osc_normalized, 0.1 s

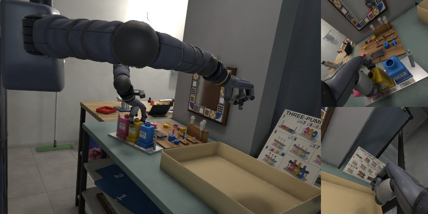R 688 -331 295, 43 1 -90, 90 -1 43, 0, tips 21 44 80, 18 47 124, 6 44 75, -10 40 66, -22 39 60. L 465 86 97, 1 2 -100, -87 -50 -2, 43, tips 13 -17 124, 23 -75 125, 6 -75 125, -10 -43 56, -22 -42 51. Base. Camera 91 -1023 456, 39 89 -22, 92 -37 12

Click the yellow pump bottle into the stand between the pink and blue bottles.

[0.000, 0.000, 0.000, 0.000, 0.000, 0.000, 1.00, 0.000, 0.000, 0.000, 0.000, 0.000, 0.000, 0.000, 0.000, 0.000, 0.000, 0.000, 0.000, 0.000, 0.000, 0.000, -0.002, 0.000, 0.009, 0.000, 0.000, 0.000, 0.40, -0.003, 0.028, 0.011, 0.004, -0.018, 0.005, 0.004, -0.012, 0.001, 0.000, 0.000, 0.000, 0.000, 0.000, 0.000, 0.000, 0.000, 0.000]
